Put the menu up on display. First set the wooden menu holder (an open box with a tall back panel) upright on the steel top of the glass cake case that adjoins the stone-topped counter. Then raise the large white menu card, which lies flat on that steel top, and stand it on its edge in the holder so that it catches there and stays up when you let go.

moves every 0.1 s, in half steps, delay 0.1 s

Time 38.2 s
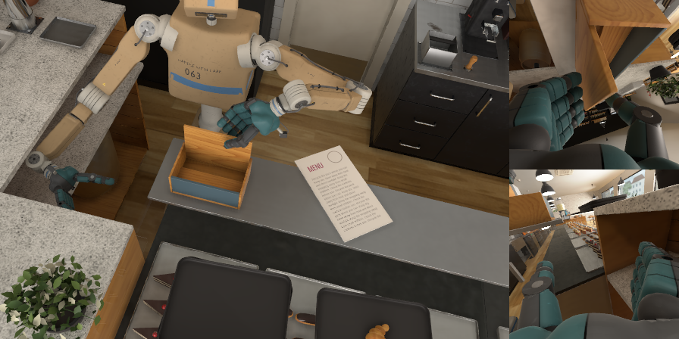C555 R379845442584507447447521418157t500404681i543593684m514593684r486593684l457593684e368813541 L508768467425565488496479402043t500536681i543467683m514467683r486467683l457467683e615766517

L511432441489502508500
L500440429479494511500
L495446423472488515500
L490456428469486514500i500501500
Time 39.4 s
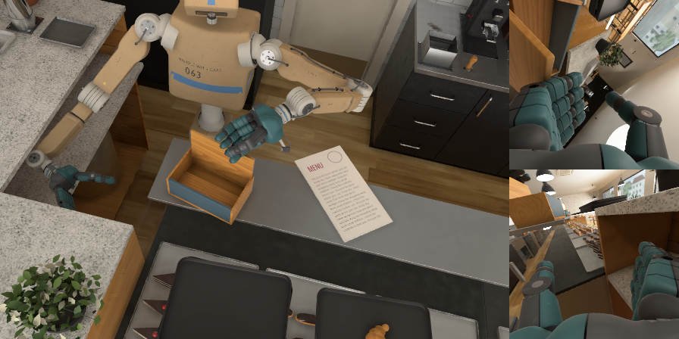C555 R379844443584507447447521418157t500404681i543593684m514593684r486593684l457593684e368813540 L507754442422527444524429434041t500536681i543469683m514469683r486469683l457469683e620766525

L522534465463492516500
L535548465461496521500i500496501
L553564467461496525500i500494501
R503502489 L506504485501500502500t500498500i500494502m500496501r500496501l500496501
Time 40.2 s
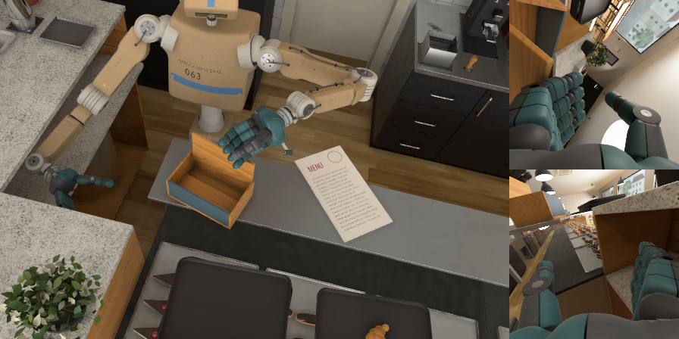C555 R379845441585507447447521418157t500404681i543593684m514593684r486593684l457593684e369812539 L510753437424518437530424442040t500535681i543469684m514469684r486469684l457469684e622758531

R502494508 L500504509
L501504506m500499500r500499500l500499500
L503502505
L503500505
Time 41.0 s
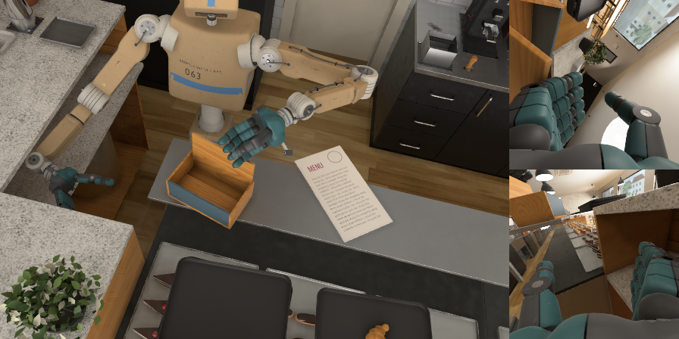C555 R379845441584507447447521418157t500404681i543593684m514593684r486593684l457593684e368812540 L510752438424516437530423444042t500535681i543467684m514467684r486467684l457467684e623756532

L503454514502500499500i500490500
L503448523511502494500i500495500
L506458531519504489500i500499500
L508478536525508487500
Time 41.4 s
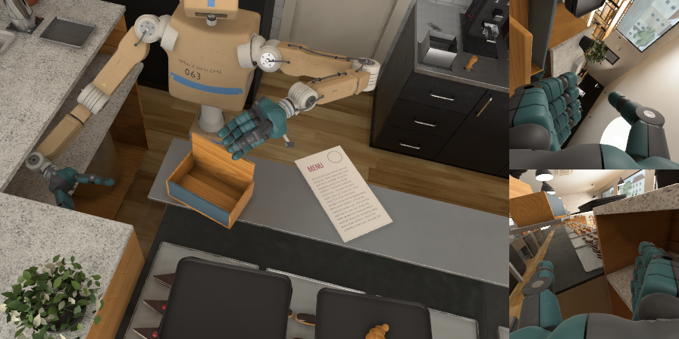C555 R378845441585507447447521418157t500404681i543593684m514593684r486593684l457593684e368813540 L509743440424521439528426439057t500542681i543459684m514459684r486459684l457459684e622748533

L513500536526510486500
L518518533527512487500
L523528533529514486500
L526526540529516486500
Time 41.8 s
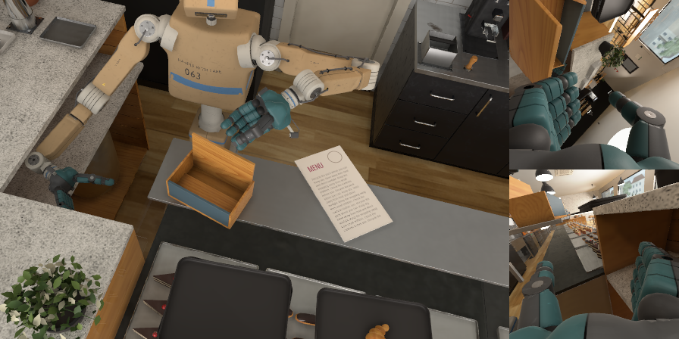C555 R378845441585507447447521418157t500404681i543593684m514593684r486593684l457593684e368812540 L512745447423543454513440421058t500543681i543459684m514459684r486459684l457459684e620748529

L528522539527514487500
L529524532526514488500
L523534517522514490500
L514544492516512496500
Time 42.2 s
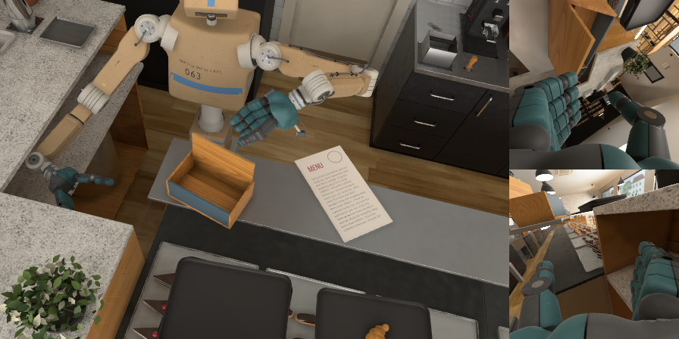C555 R378845441584507447447521418157t500404681i543593684m514593684r486593684l457593684e368813540 L516750453422556470501454411058t500543681i543459684m514459684r486459684l457459684e620750526

L505542479511508499500
L499532482507504501500
L499518494503502501500
L500506504
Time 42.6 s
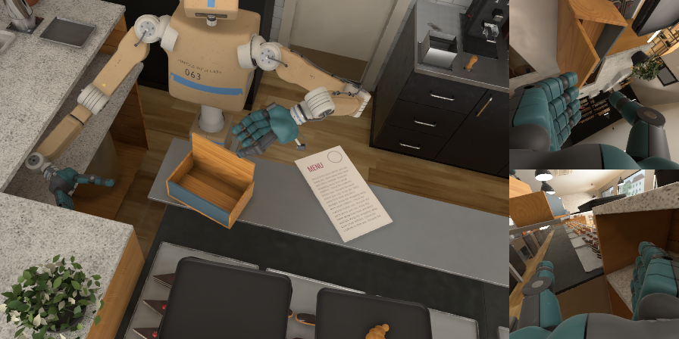C555 R379845441585507447447521418157t500404681i543593684m514593684r486593684l457593684e368813540 L517759448421557479495461408058t500543681i543459684m514459684r486459684l457459684e614765515

hold
hold
hold
hold
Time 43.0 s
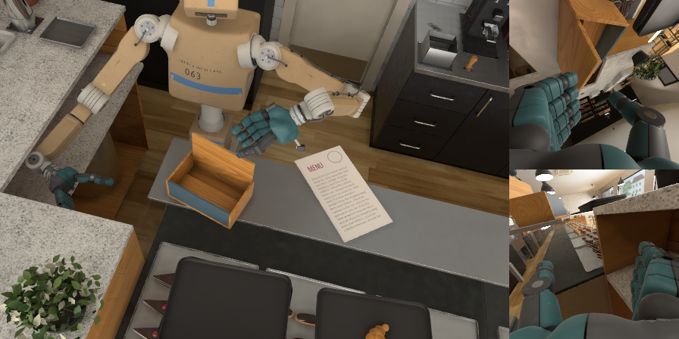C555 R378845441584507447447521418157t500404681i543593684m514593684r486593684l457593684e368813541 L517759449421558479495460408058t500543681i543459684m514459684r486459684l457459684e614766515

hold
L502498504
hold
L500498504
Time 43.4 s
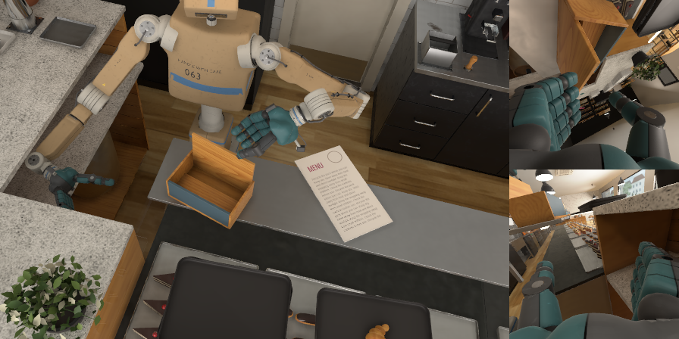C555 R378845441585507447447521418157t500404681i543593684m514593684r486593684l457593684e368813540 L517759448421558479495460408058t500543681i543459684m514459684r486459684l457459684e614766515

hold
hold
L491518505t500497500i500503500m500503500r500503500l500503500
L480540509502502499500t500495500i500505500m500505500r500505500l500505500
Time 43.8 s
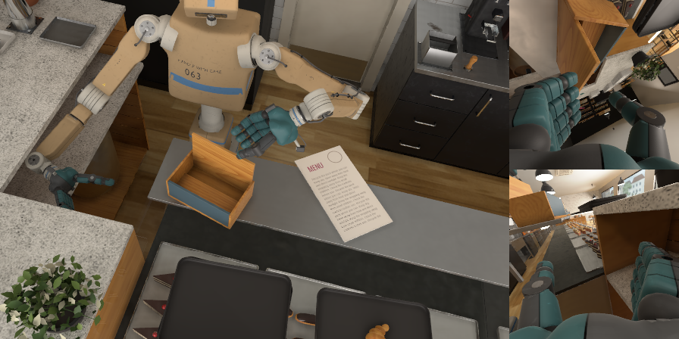C555 R378845441584507447447521418157t500404681i543593684m514593684r486593684l457593684e368813540 L516759448421558479496460408058t500543681i543459684m514459684r486459684l457459684e614766515

L474550512504506498500i500505500m500505500r500505500l500505500
L476548511505508497500t500494500i500505500m500505500r500505500l500505500
L476550511509510495500t500497500i500501500m500501500r500501500l500501500
L477548512510510493500t500492498i500504499m500504499r500504499l500504499
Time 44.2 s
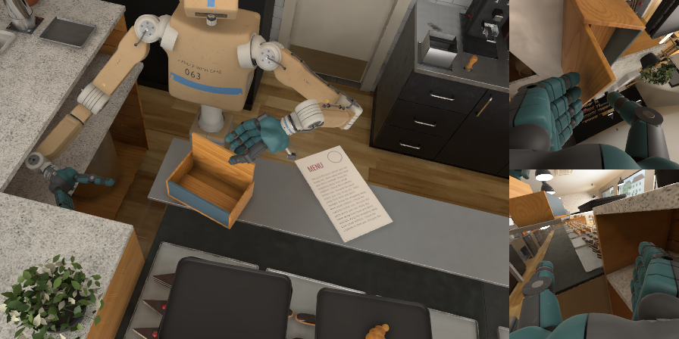C555 R378845441584507447447521418157t500404681i543593684m514593684r486593684l457593684e368813540 L510773450421560486489465407047t500538681i543465684m514465684r486465684l457465684e608780509

L477544512508510493500t500498500i500501500m500501500r500501500l500501500
L481536511507508496500t500493498i500503499m500503499r500503499l500503499
L487528509507506496500t500500501i500501500m500501500r500501500l500501500
L493518508504504495500t500497500
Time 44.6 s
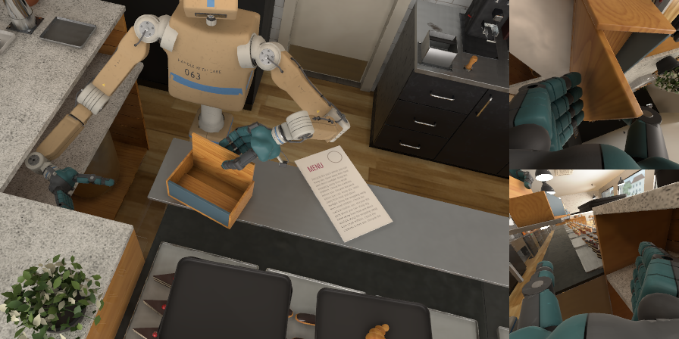C555 R378845441584507447447521418157t500404681i543593684m514593684r486593684l457593684e368813541 L505782452423563495482471406041t500534680i543467683m514467683r486467683l457467683e600790504

L497506506t500502500
Lt500501500
hold
hold
Lt500498500i500502500m500502500r500502500l500502500
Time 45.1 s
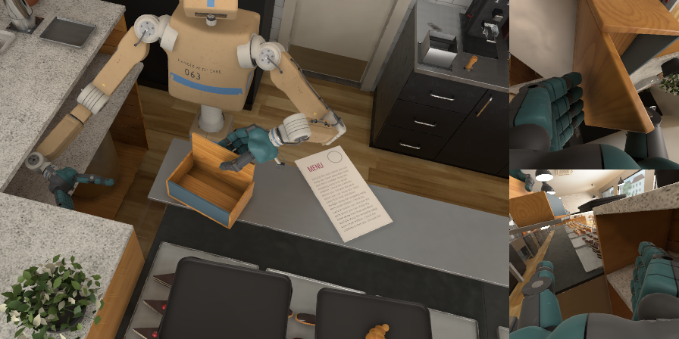C555 R378845441584507447447521418157t500404681i543593684m514593684r486593684l457593684e368813541 L505783452424564496481472406041t500535680i543467683m514467683r486467683l457467683e598791503

Lt500496500i500504500m500504500r500504500l500504500
Li500504500m500504500r500504500l500504500
Lt500496500i500504500m500504500r500504500l500504500
Lt500496500i500504500m500504500r500504500l500504500
L502498504t500496500i500504500m500504500r500504500l500504500
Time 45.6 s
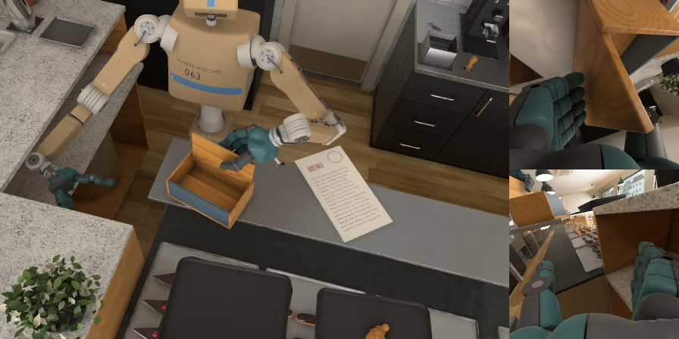C555 R378845441585507447447521418157t500404681i543593684m514593684r486593684l457593684e368813541 L505783452424564496481472406032t500531680i543472683m514472683r486472683l457472683e598791503

Lt500496500i500504500m500504500r500504500l500504500
Lt500496500i500504500m500504500r500504500l500504500
Lt500496500i500504500m500504500r500504500l500504500
Lt500496500i500504500m500504500r500504500l500504500
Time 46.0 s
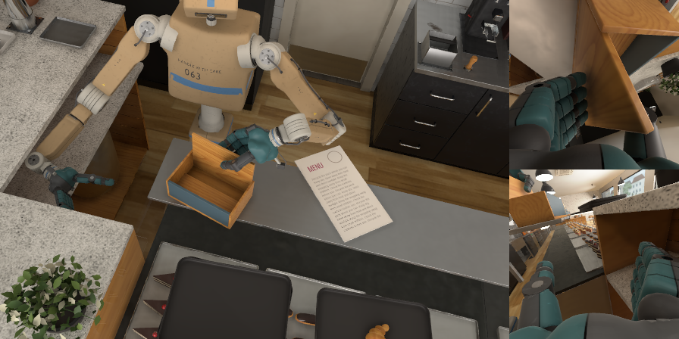C555 R378845441585507447447521418157t500404681i543593684m514593684r486593684l457593684e368813541 L505783452424564496481472406024t500527680i543477683m514477683r486477683l457477683e598791503

Lt500496500i500504500m500504500r500504500l500504500
Lt500496500i500504500m500504500r500504500l500504500
Lt500496500i500504500m500504500r500504500l500504500
Lt500496500i500499500m500504500r500504500l500504500
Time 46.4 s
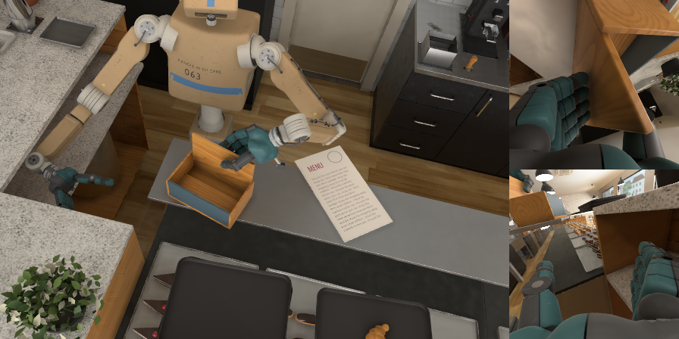C555 R378845441585507447447521418157t500404681i543593684m514593684r486593684l457593684e368813541 L505783452424564496481472406016t500523680i543481683m514481683r486481683l457481683e598791503

L501496502t500496500m500499500r500504500l500504500
Lt500496500r500499500l500505500
Lt500496500
Lt500499500i500501500m500501500r500501500l500501500
Lt500492496i500505498m500505498r500505498l500505498
Lt500486493i500508497m500508497r500508497l500508497
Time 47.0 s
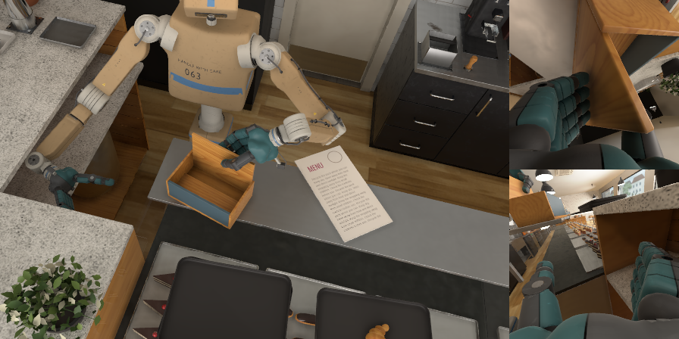C555 R378845441585507447447521418157t500404681i543593684m514593684r486593684l457593684e368813540 L505783452424564497481472406011t500518679i543481683m514481683r486481683l457481683e598791503

Lt500484493i500509497m500509497r500509497l500509497
Li500509497m500509497r500509497l500509497
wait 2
L502486504495500503500
L501476511493496504500
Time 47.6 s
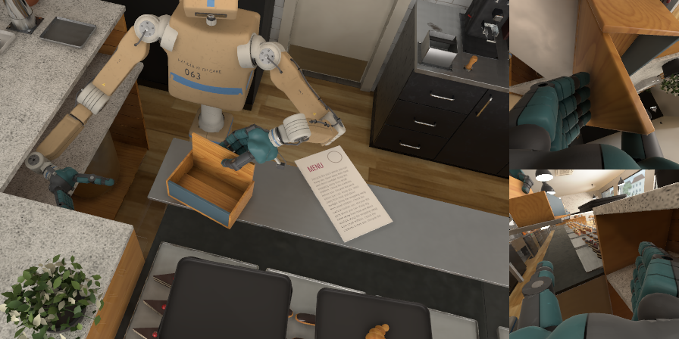C555 R378845441585507447447521418157t500404681i543593684m514593684r486593684l457593684e368813540 L505783452424565497481473406009t500517679i543482683m514482683r486482683l457482683e597792503

L496468527491488505500
L491468546489482506500
L488472561491478505500
L486482567496474505500
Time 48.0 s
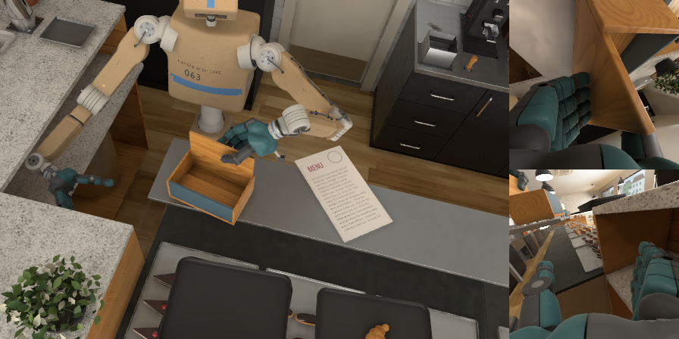C555 R378845441585507447447521418157t500404681i543593684m514593684r486593684l457593684e368813541 L503779458424564487491469405009t500518679i543483683m514483683r486483683l457483683e608783511

L485490556496476505500
L488496541496484505500
L492502523496490505500
L498506513497494504500
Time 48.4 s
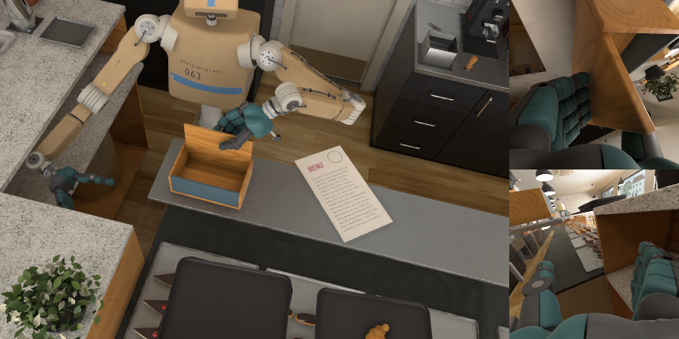C555 R378845441585507447447521418157t500404681i543593684m514593684r486593684l457593684e368813540 L500779468427564475506469405010t500518679i543483683m514483683r486483683l457483683e614775517

L500506509
L502506508499500503500
L501504506
L503502505498502501500
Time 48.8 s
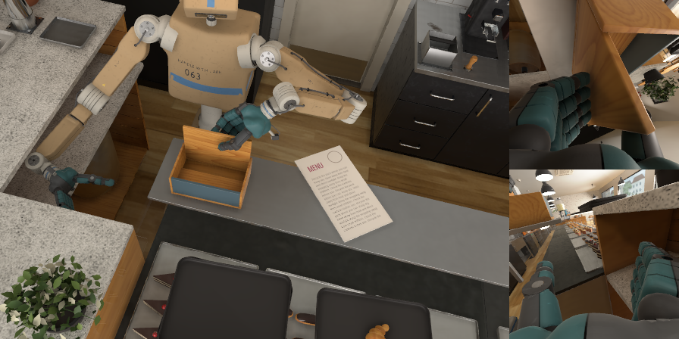C555 R379845441585507447447521418157t500404681i543593684m514593684r486593684l457593684e368813541 L500782469427564475508471405009t500518679i543483683m514483683r486483683l457483683e615776518

L503498505
hold
hold
hold
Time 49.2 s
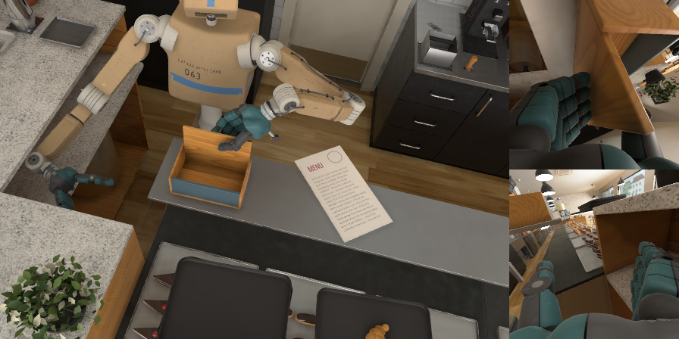C555 R378845441584507447447521418157t500404681i543593684m514593684r486593684l457593684e368813540 L500783469427564475508472404009t500518679i543483683m514483683r486483683l457483683e614778518

L506492506498500501500
hold
hold
hold
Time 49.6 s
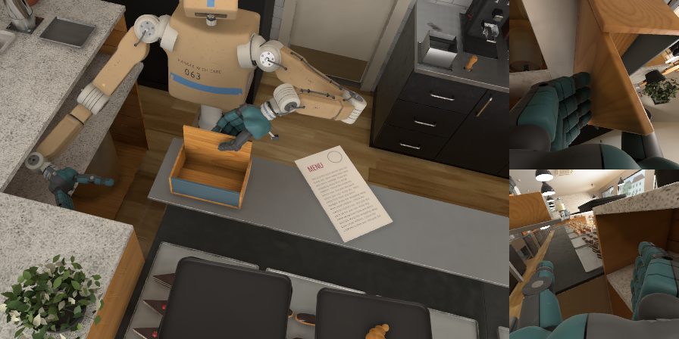C555 R378845441585507447447521418157t500404681i543593684m514593684r486593684l457593684e368813541 L500783469427564476508473404009t500518679i543483683m514483683r486483683l457483683e615777519

L506492506498500501500
hold
hold
hold
L506492506
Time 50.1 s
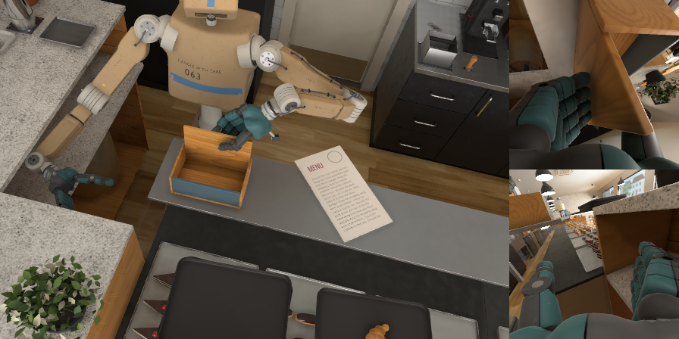C555 R378845441585507447447521418157t500404681i543593684m514593684r486593684l457593684e368813541 L500783469427564476508473404009t500518679i543483683m514483683r486483683l457483683e615776519

hold
hold
hold
L502498504500500500500t500487494i500505498m500505498r500505498l500506498
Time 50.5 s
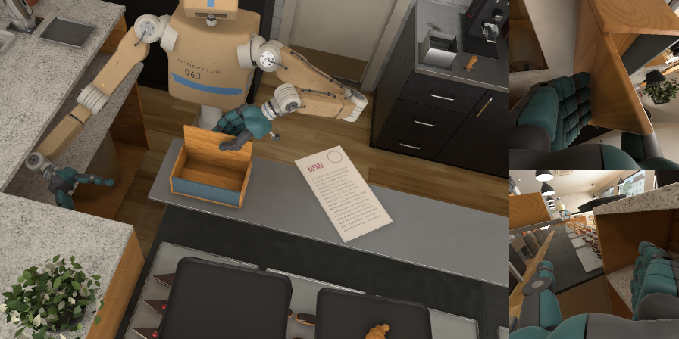C555 R378845441585507447447521418157t500404681i543593684m514593684r486593684l457593684e368813541 L500783469427564476508473404009t500518679i543483683m514483683r486483683l457483683e616775520

Lt500495498i500502499m500502499r500502499l500502499
Lt500501500i500499500m500499500r500499500l500499500
Lt500501500i500499500m500499500r500499500l500499500
Lt500502500i500498500m500498500r500498500l500498500
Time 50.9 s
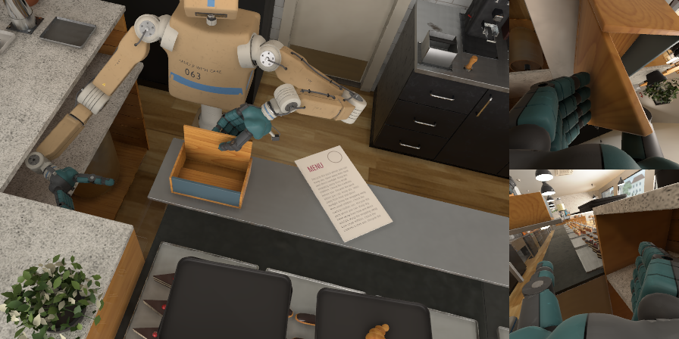C555 R378845441584507447447521418157t500404681i543593684m514593684r486593684l457593684e368813540 L500783469427564477508474404011t500519680i543482683m514482683r486482683l457482683e615777519

Lt500502500i500497500m500497500r500497500l500497500
Lt500506500i500494500m500494500r500494500l500495500
Lt500513500i500490500m500488500r500489500l500489500
Lt500516500i500486500m500486500r500486500l500487500
